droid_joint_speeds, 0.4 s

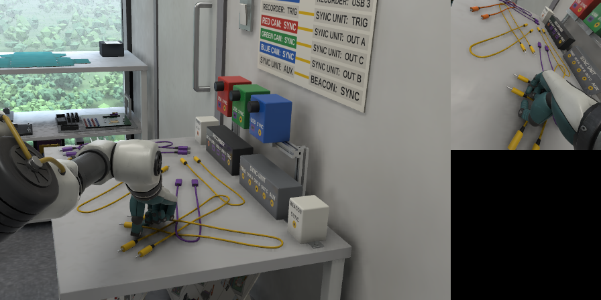R joints -27 47 117 41 -44 12, 339 -346 -4, -2 14 -99, 99 16 0, 6, tips 18 32 106, 18 62 108, 6 43 74, -10 40 66, -21 39 60. Torso joints 378. Base. Camera -469 -888 494, 87 39 -31, 42 -91 3

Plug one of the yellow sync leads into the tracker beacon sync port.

[0.01, -0.01, -0.01, 0.00, 0.00, -0.02, 0.98, 0.000, 0.013, -0.001, 0.003, -0.012, -0.002, 0.000, 0.000, 0.000, 0.000, 0.000, 0.000, 0.000, 0.000, 0.000, 0.000, 0.000, 0.000, 0.000]
